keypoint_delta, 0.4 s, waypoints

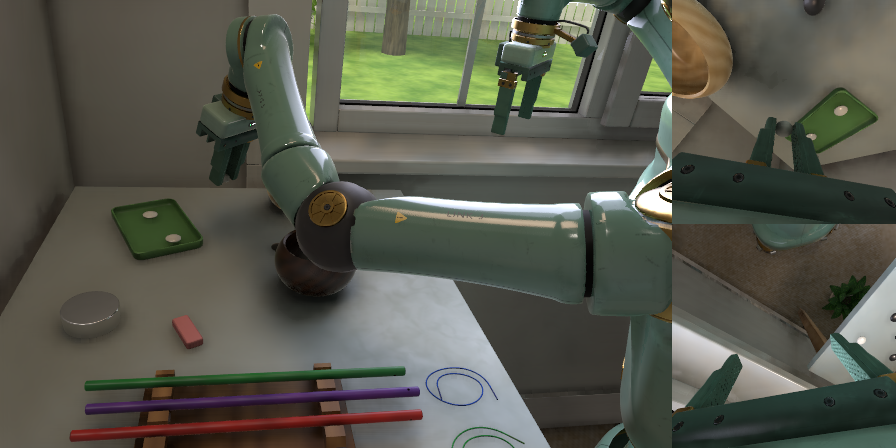R 312 262 889, 0 100 0, -59 0 -81, 110. L -139 351 781, -26 95 19, -59 0 -81, 21. Camera 437, 4 48 88, 100 -8 0

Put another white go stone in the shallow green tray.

R500500500 L429541467484490517478491509
